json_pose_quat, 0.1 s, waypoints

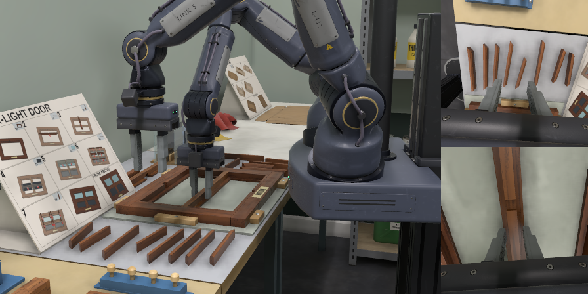R 397 -21 27, 0 0 -100, -98 21 0, 26. L 452 292 181, -1 0 -100, 98 -21 -1, 40. Base. Camera 200 1331 460, 11 -97 -22, -99 -11 -1
{"right": {"position": [0.397, -0.021, 0.027], "rotation": [0.000, -0.627, 0.779, 0.000], "gripper": 0.026}, "left": {"position": [0.452, 0.292, 0.181], "rotation": [0.003, -0.778, -0.629, 0.002], "gripper": 0.040}, "base": [0.000, 0.000, 0.000]}

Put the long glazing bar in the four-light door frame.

{"right": {"position": [0.398, -0.020, 0.027], "rotation": [-0.006, -0.627, 0.779, -0.006]}, "left": {"position": [0.452, 0.291, 0.181]}, "base": [0.001, 0.000, 0.000]}
